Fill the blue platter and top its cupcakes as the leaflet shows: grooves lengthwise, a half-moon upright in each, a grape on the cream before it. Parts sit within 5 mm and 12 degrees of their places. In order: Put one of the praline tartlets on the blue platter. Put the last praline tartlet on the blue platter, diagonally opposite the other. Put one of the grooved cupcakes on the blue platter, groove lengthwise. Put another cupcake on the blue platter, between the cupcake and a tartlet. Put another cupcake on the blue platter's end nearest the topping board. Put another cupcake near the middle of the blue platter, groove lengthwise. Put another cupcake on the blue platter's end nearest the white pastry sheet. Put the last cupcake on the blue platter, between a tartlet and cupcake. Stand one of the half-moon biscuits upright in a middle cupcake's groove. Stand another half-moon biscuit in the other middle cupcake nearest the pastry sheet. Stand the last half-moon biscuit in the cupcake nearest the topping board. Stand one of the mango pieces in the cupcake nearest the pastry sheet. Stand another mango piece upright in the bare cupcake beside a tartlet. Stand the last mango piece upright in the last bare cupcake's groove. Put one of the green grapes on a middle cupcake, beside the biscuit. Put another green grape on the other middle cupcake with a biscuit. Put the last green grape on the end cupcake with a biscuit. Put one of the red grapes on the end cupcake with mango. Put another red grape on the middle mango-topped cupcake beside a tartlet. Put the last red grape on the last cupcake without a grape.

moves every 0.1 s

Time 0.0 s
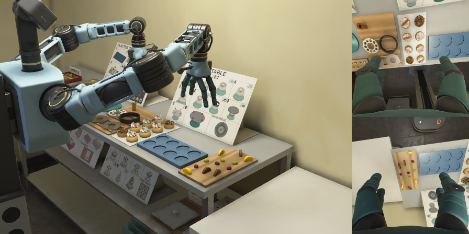C522 R519622593500600500443500582112t519434631i519566631m481566631r481434631e483579526 L461630689500600500557500418112t519566631i519434631m481434631r481566631e385587687

R499499499 L499499499
B503497502
B512488506
L500500500 B523477512
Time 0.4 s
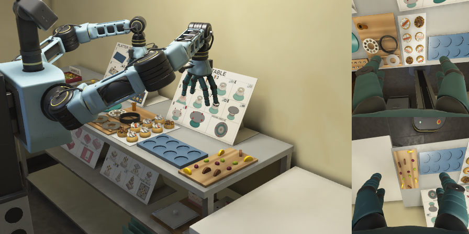C522 R521621595501600500442500582112t519434631i519566631m481566631r481434631e486579527 L462629690501600500558500418112t519566631i519434631m481434631r481566631e387587686

R504503499 B532468517
B538462520
B541459521
B540461521
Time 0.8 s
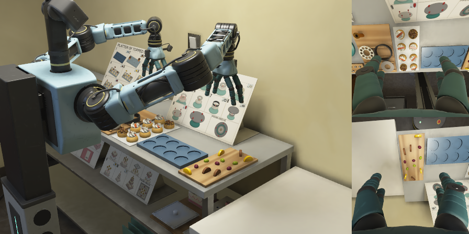C522 R544622599499600500438500578112t519434631i519566631m481566631r481434631e509580530 L480630691499600500562500422112t519566631i519434631m481434631r481566631e402587683

B534467518
B524476513
L494499500 B513487507
hold
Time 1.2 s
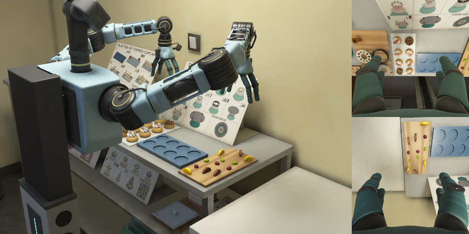C522 R555622603499600500435500576112t519434631i519566631m481566631r481434631e526579532 L488630692499600500565500424112t519566631i519434631m481434631r481566631e411587682

hold
hold
hold
hold
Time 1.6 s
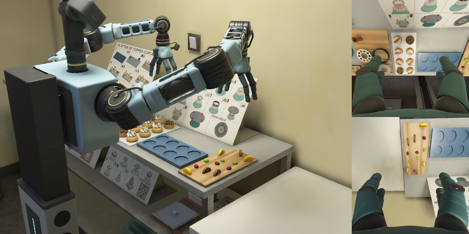C522 R554622603500600500435500576112t519434631i519566631m481566631r481434631e526579532 L487630692500600500565500424112t519566631i519434631m481434631r481566631e412587682

hold
R499499499
hold
hold
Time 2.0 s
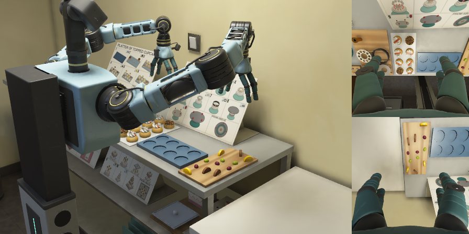C522 R554622603500600500435500576112t519434631i519566631m481566631r481434631e526579532 L487630692500600500565500424112t519566631i519434631m481434631r481566631e412587682

hold
hold
hold
hold
hold
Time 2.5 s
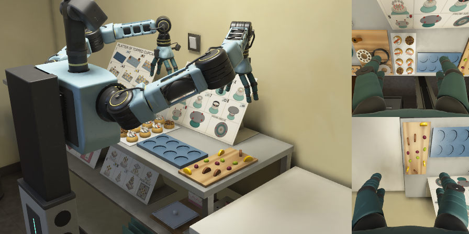C522 R554622603500600500435500576112t519434631i519566631m481566631r481434631e526579532 L487630692500600500565500424112t519566631i519434631m481434631r481566631e412587682

hold
hold
hold
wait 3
R496499498501493499500t500507500i500493500m500493500r500507500 L493499497500495500500t500493500i500507500m500507500r500493500
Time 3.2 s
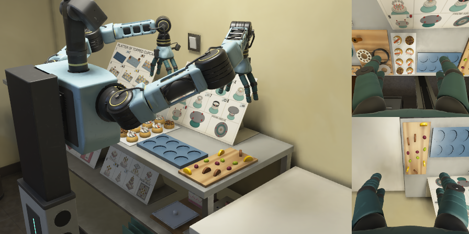C522 R554622603500600500435500576112t519434631i519566631m481566631r481434631e526579532 L487630692500600500565500424112t519566631i519434631m481434631r481566631e412587682

R494499497502484498500t500512500i500488500m500488500r500512500 L487499495500489500500t500488500i500512500m500512500r500488500
R490499496505468496500t500511500i500489500m500489500r500511500 L480499493500482500500t500488500i500512500m500512500r500488500
R486499494507455495500t500511499i500489499m500489499r500511499 L474500491500477500500t500489500i500511500m500511500r500489500
R483500493509445496500t500511500i500489500m500489500r500511500e502510474 L467500488500470500500t500489500i500511500m500511500r500489500
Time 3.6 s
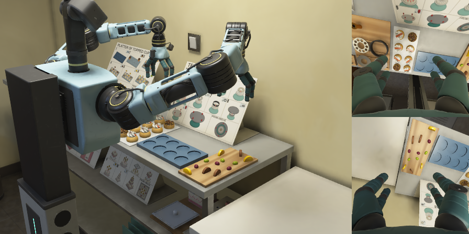C522 R551622602503600506412500547086t519450631i519551631m481551631r481449631e526581527 L481630690500600500579500439086t519550631i519448631m481448631r481552631e406586684

R482501492510440497500t500511494i500489496m500489496r500511496e502512473 L461502486500464500500t500489500i500511500m500511500r500489500
R482509492511438499500t500513487i500488489m500488489r500512489e502516474 L457508485500460500500t500489500i500511500m500511500r500489500
R483521493511438500500t500516483i500485484m500485484r500515484e504523477 L455516484499459500500t500489500i500511500m500511500r500489500
R484539493510440502500t500513486i500485484m500485484r500515484e505528481 L454524484499458500500t500490500i500511500m500511500r500489500
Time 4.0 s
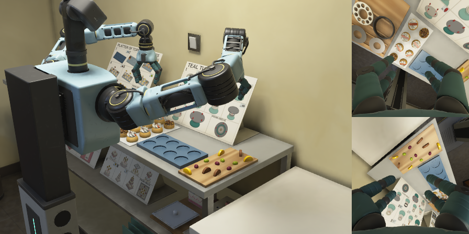C522 R545626600496598518402500479050t519468617i519535620m481535620r481465620e527586518 L467633685501600501598499479059t519536631i519461632m481461632r481539631e393587687

R486554494509445503500t500510490i500488488m500488488r500512488e505529485 L454530484499457501500t500495500i500504500m500504500r500496500
R489564495507457503500t500508495i500491492m500491492r500509492e505528491 L454537484499457501500t500497500i500505500m500505500r500495500
R492566497505472503500t500509497i500492495m500492495r500508495e504525494 L455542483499458501500t500496499i500505499m500505499r500495499
R495555498503485502500t500503499i500491498m500491498r500509498e503519497 L457546484499460501500t500487497i500519496m500519496r500481496
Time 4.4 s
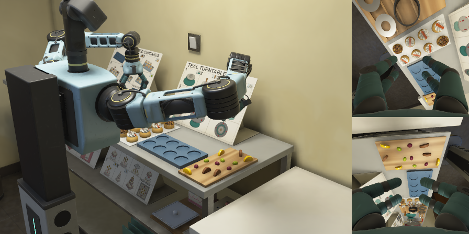C522 R542646599483596521422500437027t519479609i519523610m481523610r481477610e528595514 L453645680501600501596499527046t519530631i519468631m481468631r481532631e378592688

R497540498t500501499i500501500m500501500r500499500 L460547485499463501500t500495499i500507499m500507499r500493499
R498523498t500507497i500494496m500494496r500506496 L465547487499468501500t500504501i500498501m500498501r500502501
Rt500503500i500497499m500497499r500503499 L470546489499472500500
Rt500504497i500490494m500490494r500510494 L479546492499481500500i500494501m500494501r500506501
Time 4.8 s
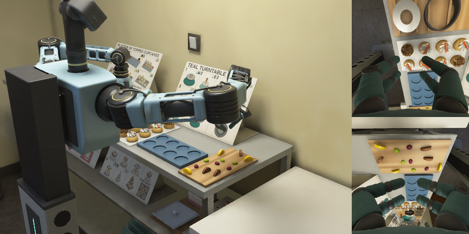C522 R541654598482596521425500434018t519483608i519518608m481518608r481482608e529599513 L442661676500600500580500560044t519531631i519471631m481471631r481530631e367599687

Rt500499501i500499501m500499501r500501501 L487545495500489500500
L493540497500495500500
L497535498
L498528499500499500500
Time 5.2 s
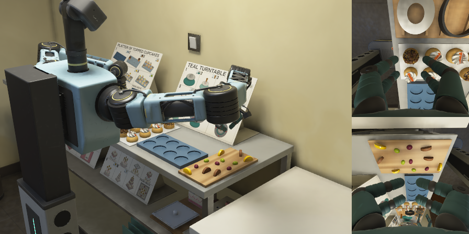C522 R542654598482596521424500434018t519483609i519517609m481517609r481483609e529599513 L439675675500600500576500565047t519532631i519469631m481469631r481531631e365604687

L499521499
L499513499
hold
hold
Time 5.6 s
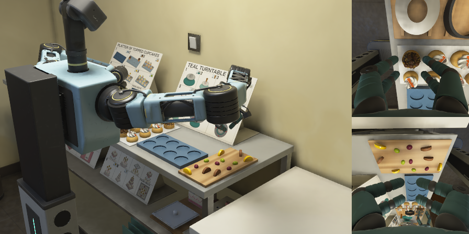C522 R542654598482596521424500434018t519483609i519517609m481517609r481483609e529599513 L439679675500600500575500566047t519532631i519469631m481469631r481531631e366605687

hold
L499499499
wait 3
R499499499 L499499499
hold
hold
L500507500e506498501
L502515500
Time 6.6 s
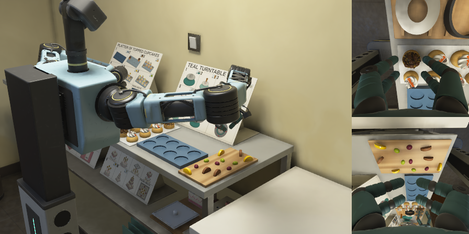C522 R541654598482596521424500434018t519483609i519517609m481517609r481483609e529599513 L439679675500600500576500566047t519532631i519469631m481469631r481531631e366605687

L502522500
L501523500
L500520500
L499514499
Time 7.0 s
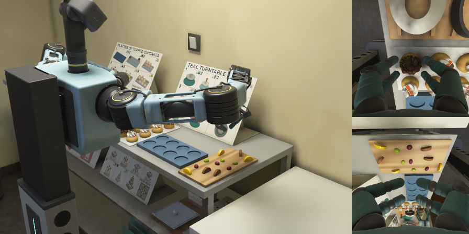C522 R542654598482596521424500434018t519483609i519517609m481517609r481483609e529599513 L440687676500600500576500565047t519532631i519469631m481469631r481531631e369606688

R498499499 L499508499
hold
hold
hold
Lt500495500i500505500m500505500r500495500
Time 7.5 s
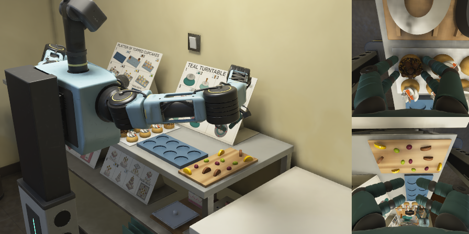C522 R541654598482596521424500435018t519483609i519517609m481517609r481483609e529599513 L440689675500600500576500565047t519532631i519469631m481469631r481531631e370606688

hold
Lt500495500i500505500m500505500r500495500
Lt500494500i500506500m500506500r500495500
Lt500494500i500506500m500506500r500495500
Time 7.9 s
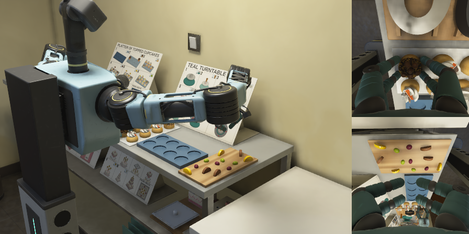C522 R541654598482596521424500434018t519483609i519517609m481517609r481483609e529599513 L440689675500600500576500565036t519526631i519473631m481474631r481526631e369606688

Lt500498499i500504499m500504499r500496499
L499498499t500498499i500505499r500496499
L500490499
L503479497i500504499
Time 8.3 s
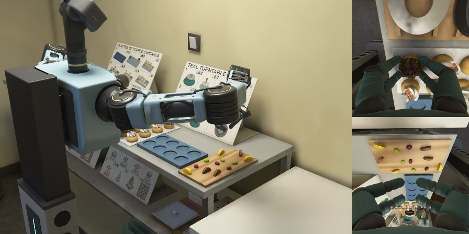C522 R541654598482596521424500434018t519483609i519517609m481517609r481483609e529599513 L440688675500600500576500565034t519525631i519475631m481475631r481525631e369606688

L514465490r500497499
L527457480
L546463468e552477507
L560476459
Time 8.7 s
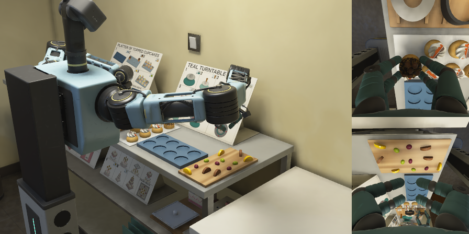C522 R541654598482596521424500434018t519483609i519517609m481517609r481483609e529599513 L447676670500600500575500566034t519525631i519475631m481475631r481524631e376602689

L569489453
L572496450
L573499449
L572500448
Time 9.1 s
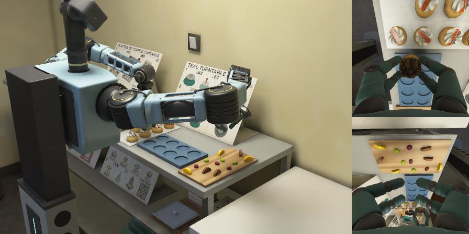C522 R542654598482596521424500434018t519483609i519517609m481517609r481483609e529599513 L471673655499600501576501566033t519525631i519475631m481476631r481524631e405598687

L572500448e579504465
L572500449e575506457
L573500449
L572501450
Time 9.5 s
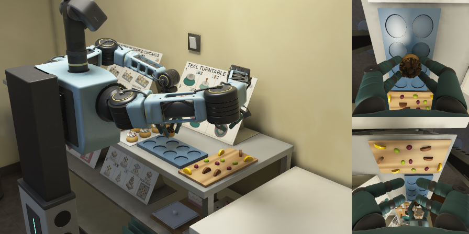C522 R541654598482596521424500435018t519483609i519517609m481517609r481483609e529599513 L495674639498600500576501565033t519525631i519475631m481476631r481524631e430600674

L565507454
L555515461
L537522474
L521525485
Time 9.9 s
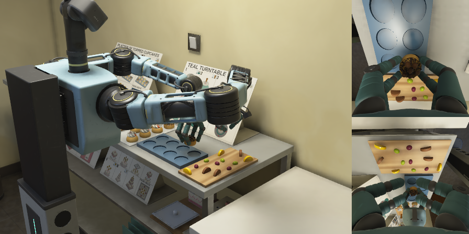C522 R542654598482596521424500435018t519483609i519517609m481517609r481483609e529599513 L514677625498600500576501565033t519525631i519475631m481476631r481524631e446606656

L508520495
hold
L500504501
hold
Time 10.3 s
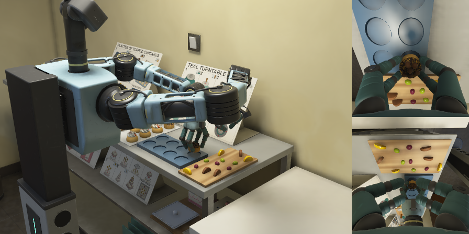C522 R541654598482596521424500434018t519483609i519517609m481517609r481483609e529599513 L517682623500600500576500565033t519525631i519475631m481476631r481524631e448609653

hold
Lr500499500
hold
hold
L497500501
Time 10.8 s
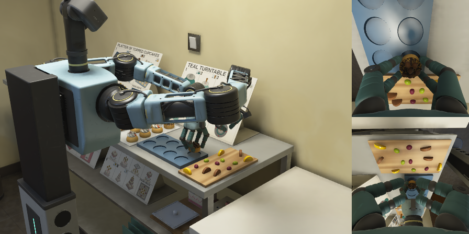C522 R542654598482596521424500435018t519483609i519517609m481517609r481483609e529599513 L517683623500600500576500565033t519525631i519475631m481476631r481524631e448609653

hold
hold
L498499501
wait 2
L499503500
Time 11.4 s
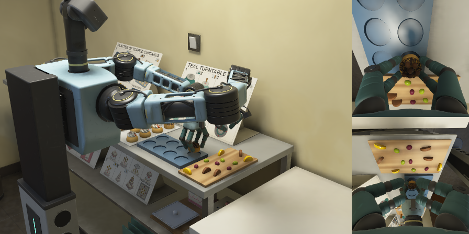C522 R542654598482596521424500434018t519483609i519517609m481517609r481483609e529599513 L517683624500600500576500566033t519525631i519475631m481476631r481524631e448609653

L499508499
L498512499
L498512500
L498510500
